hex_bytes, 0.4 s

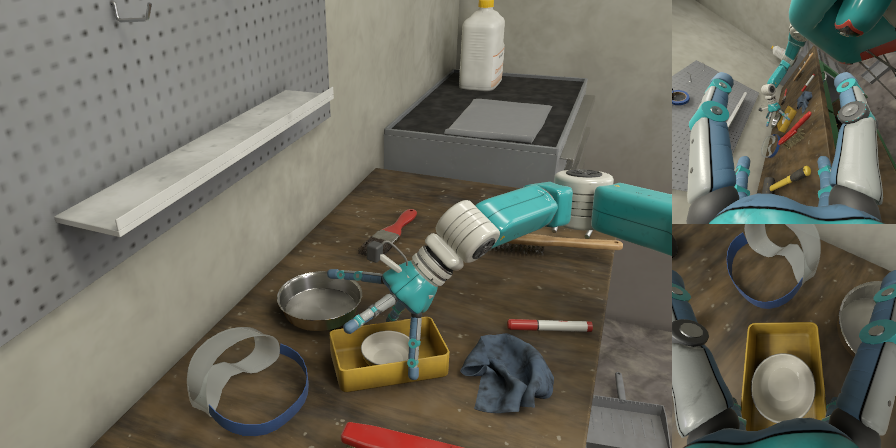R 22 584 751, -70 70 -12, 37 51 78, 126, tips 0 -102 103, 101 0 104, 0 95 110, -95 0 109. L 286 407 183, 8 7 99, 97 23 -10, 126, tips 0 73 123, 73 0 123, 0 -73 123, -73 0 123. Camera 658, -2 47 88, 100 4 0

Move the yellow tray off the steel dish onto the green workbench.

8EF70A5C680080080000080080080080080080080080C7E87E68007E6800800800800800800000800800800800800800800800800800800800
